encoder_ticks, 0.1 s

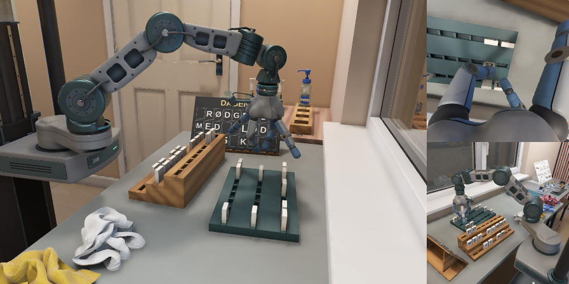R joints 26 -48 44 65 -4 73 -30, 653 114 115, -4 0 -100, 57 82 -2, 19, tips 0 -19 157, 124 0 138, 0 19 158, -124 0 138. Torso joints 524. Base. Camera 718 -806 449, -21 92 -33, 97 23 1
2346,1504,2553,2789,2006,2874,1707,19,0,-19,157,124,0,138,0,19,158,-124,0,138,524,0,0,2048

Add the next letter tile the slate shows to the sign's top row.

2296,1587,2604,2729,2024,2875,1889,19,0,-18,157,125,0,137,0,19,158,-124,0,138,524,0,0,2048
